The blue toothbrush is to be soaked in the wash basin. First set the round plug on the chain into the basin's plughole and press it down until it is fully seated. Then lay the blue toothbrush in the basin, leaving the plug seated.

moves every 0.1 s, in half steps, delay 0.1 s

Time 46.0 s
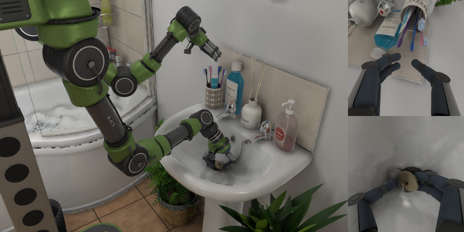C531 R544712504509600505408506539028t500477629i512523631m488522630e461652448 L541617573565575515459519589022t500520646i512481646m488481647e447627534

Rt500492500i500508500m500508500
R498500500t500490500i500512500m500510500
Ri500512499
R498502500i500510500
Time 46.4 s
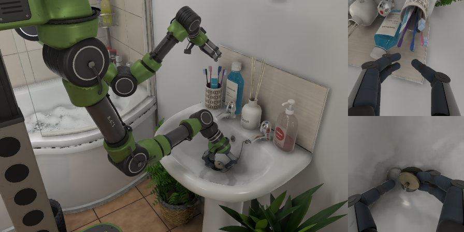C531 R544712504508600505408506539047t500468629i512533630m488531630e461652448 L541617573565575515459519589022t500520646i512481646m488481647e447627534

hold
R498500500
R496500501
Ri500501501
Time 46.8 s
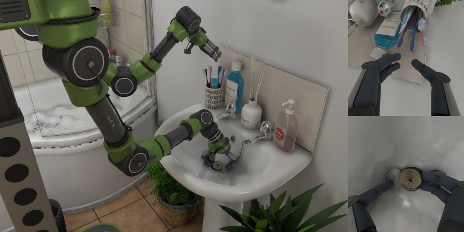C531 R544712504508600505408506539049t500467629i512536630m488532630e461652448 L541617573565575515459519589022t500520646i512481646m488481647e447627534

R491498502
R489498502i500500501
R489500504i500500501
R489500504i500499501
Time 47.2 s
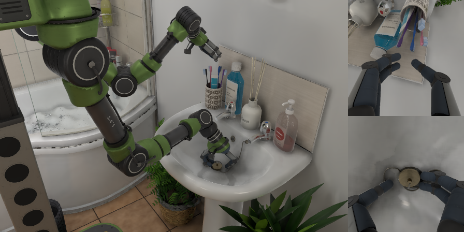C531 R543712504508600505408506539049t500467629i512535630m488532630e461653447 L541617573565575515459519589022t500520646i512481646m488481647e447627534

Ri500499502
hold
Ri500500502
hold
hold
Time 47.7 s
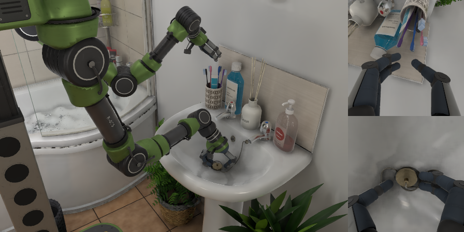C531 R542712505508600505408506539047t500467629i512531631m488532630e460653447 L541617573565575515459519589022t500520646i512481646m488481647e447627534

Rt500505500i500495500m500495500
hold
R498500500t500505500i500495500m500495500
Rt500505500i500495500m500495500
Rt500505500i500495500m500495500
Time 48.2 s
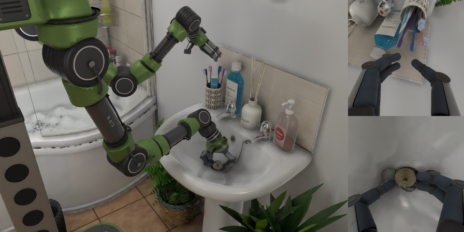C531 R542712505508600505408506539037t500473629i512526630m488526630e460653447 L541617573565575515459519589022t500520646i512481646m488481647e447627535

Rt500502500i500498500m500495500
Rt500499500i500501500m500495500
Rm500495500
Rm500495500
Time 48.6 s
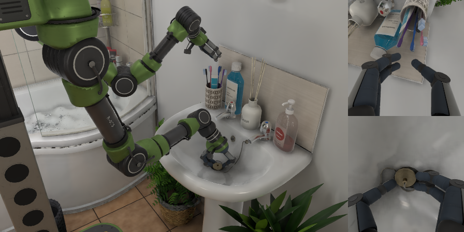C531 R542712505508600505408506539033t500473630i512526630m488520630e460653447 L541617573565575515459519589022t500520646i512481646m488481647e447627535

R498500500m500495500
Rm500495500
Rt500502499i500499500m500499500
Rt500504499i500498500
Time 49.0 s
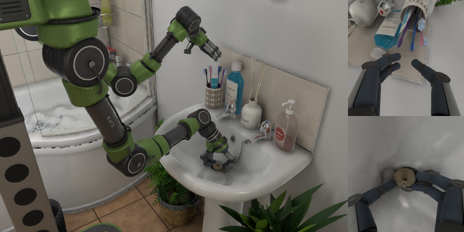C531 R542712505508600505408506539032t500473629i512526630m488517631e460653447 L541617573565575515459519589022t500520646i512481646m488481647e447627535

R498502500m500500499
Rt500504499i500498500m500499499
R498500500t500504499i500497500m500498499
hold
R498500500500500502500
Ri500497499m500497499
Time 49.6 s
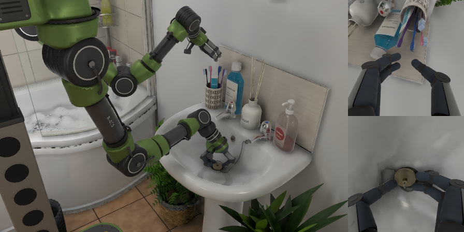C531 R542712505508600505408506539030t500474629i512525630m488518630e460653447 L541617573565575515459519589022t500520646i512481646m488481647e447627534

hold
R500500500500500502500
hold
hold
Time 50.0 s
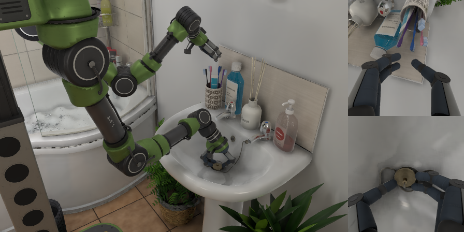C531 R542712505507600504408505539030t500474629i512525630m488517630e461652448 L541617573565575515459519589022t500520646i512481646m488481647e447627534

R500500502
R499500504
R501500506
R500500508
hold
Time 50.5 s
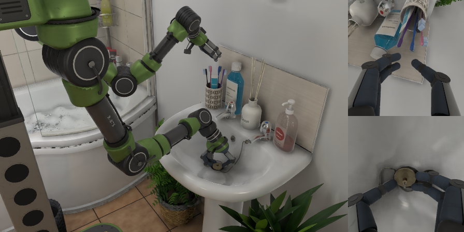C531 R542712505507600504408505539030t500474629i512525630m488517630e461652448 L541616573565575515459519589022t500520646i512481646m488481647e447627535

hold
hold
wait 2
R499498504
R497498505
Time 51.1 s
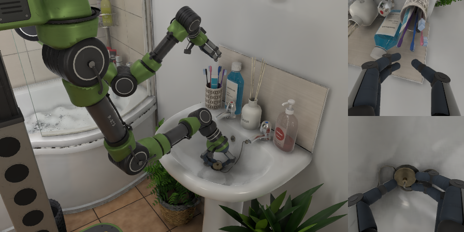C531 R542712506507600504408505539029t500475629i512525630m488517630e461652449 L541617573565575515459519589022t500520646i512481646m488481647e447627535

R496498507
R496500507
hold
hold
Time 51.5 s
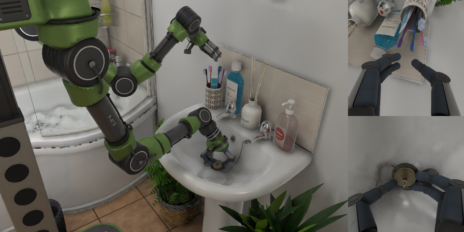C531 R542712507507600504408505539029t500475629i512525630m488517630e462652449 L541616573565575515459519589022t500520646i512481646m488481647e447627535

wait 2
Rm500499500
R498498500t500500499i500500499m500504500
Rt500496500i500503500m500510500
Rt500495500i500504500m500512500
Rt500495501
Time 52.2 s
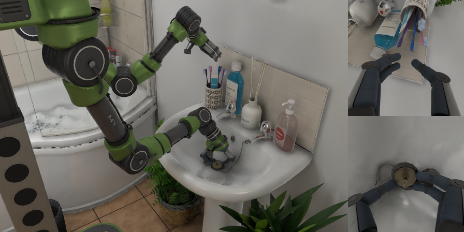C531 R542712507507600504408505539035t500473629i512527630m488522630e462652449 L541617573565575515459519589022t500520646i512481646m488481647e447627535

hold
Rt500499500
R498496500
R498492500
R498486500
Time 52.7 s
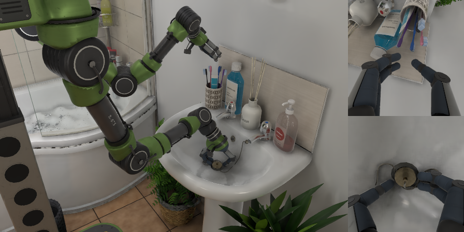C531 R542711507507600504408505539043t500469629i512529630m488529630e462652449 L541617573565575515459519589022t500520646i512481646m488481647e447627534

R498478500
R496472499
R496470499
R496474499
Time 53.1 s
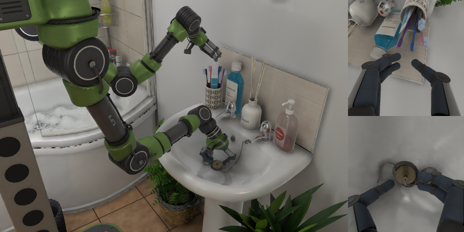C531 R542708507507600504408505539043t500469629i512529630m488529630e461652449 L541617573565575515459519589022t500520646i512481646m488481647e447627534

R498480500
R498488500
hold
hold
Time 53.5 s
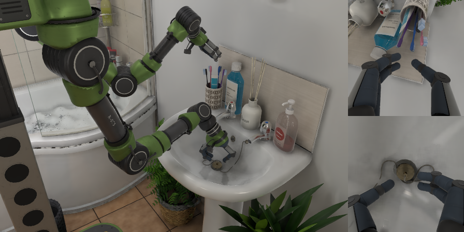C531 R542706507507600504408505539043t500469629i512529630m488529630e461652449 L541617573565575515459519589022t500520646i512481646m488481647e447627534

hold
Rt500503500i500497500m500497500
R498498498t500511500i500489500m500489500
R499498496498500498500t500512500i500488500m500488500
R497500495t500512500i500488500m500488500
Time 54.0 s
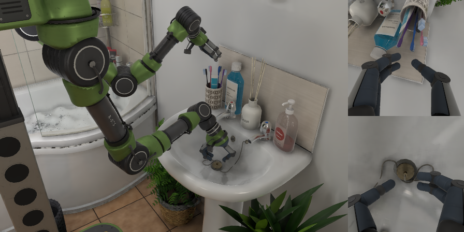C531 R542705507507600504408505539027t500478629i512522630m488522630e461652449 L541617573565575515459519589022t500520646i512481646m488481647e447627534

R497500495499500496500t500501500i500499500m500499500
R497500495499500496500t500503498i500498499m500498499
R497500495t500504500i500496500m500495500
R497500493498500498500t500503500i500498500m500498500
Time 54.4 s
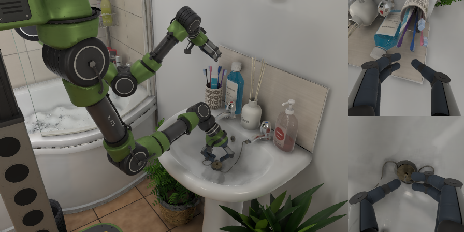C531 R542706506509600503408507539017t500483628i512517630m488517630e460652448 L541617573565575515459519589022t500520646i512481646m488481647e447627534

R499500494496500497500t500503499i500498499m500498499
R499500494497500495500t500499500i500500501m500500501
Rt500501500i500499500m500498500
R496502497t500501502i500499501
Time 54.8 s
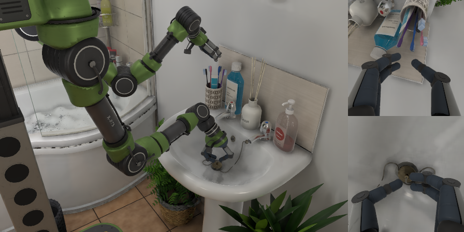C531 R542706505510599502408509538013t500485628i512515630m488515630e460653448 L541617573565575515459519589022t500520646i512481646m488481647e447627534

R498506498t500500501i500499500m500499500
R498510498t500503499i500497499m500498499
R498514500t500501500i500499500m500499500
R498514500t500503498i500498499m500498499
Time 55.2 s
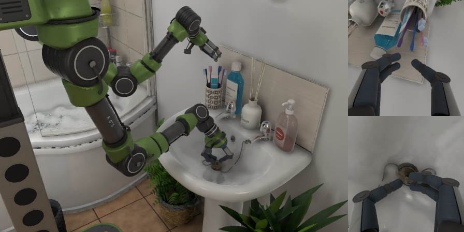C531 R542707505511599502408510538009t500487629i512513630m488513630e460653448 L541617573565575515459519589022t500520646i512481646m488481647e447627534

R500514500t500500501i500499501m500500501
R500512500
R500512500
R500512500
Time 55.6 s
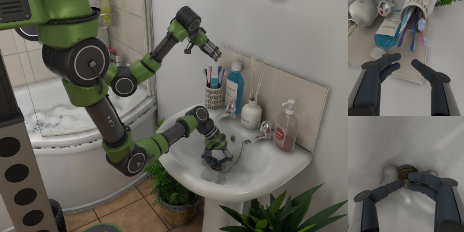C531 R542709505511599502408510538009t500487629i512512631m488513631e460653448 L541617573565575515459519589022t500520646i512481646m488481647e447627534

R500512500
R500516500
R498518500i500501500
R498520500t500499501
